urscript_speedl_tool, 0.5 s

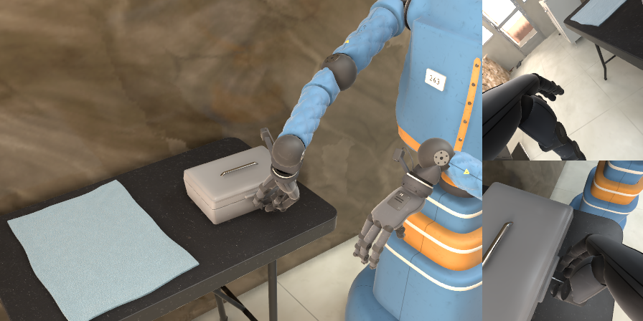R 48 853 1151, -62 77 10, 72 53 45, 22, tips 16 27 124, 25 66 125, 6 66 125, -13 40 67. L 293 809 939, 0 100 0, 82 0 57, 96, tips 17 13 122, 29 -106 123, 6 -107 125, -18 -107 121. Camera 895, 0 54 84, 100 1 0

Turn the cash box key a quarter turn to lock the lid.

speedl(in_tool([0.001, -0.002, 0.011, 0.00, 0.00, 0.00]), a=5) # right
rq_move(217) # right
set_thumb([0.000, 0.012, 0.000]) # right
set_index([-0.001, -0.010, 0.000]) # right
set_middle([0.000, -0.006, 0.002]) # right
set_ring([0.000, 0.000, 0.000]) # right
speedl(in_tool([0.000, 0.000, 0.000, 0.00, 0.00, 0.00]), a=5) # left
rq_move(0) # left
set_thumb([0.000, 0.000, 0.000]) # left
set_index([0.000, 0.000, 0.000]) # left
set_middle([0.000, 0.000, 0.000]) # left
set_ring([0.000, 0.000, 0.000]) # left
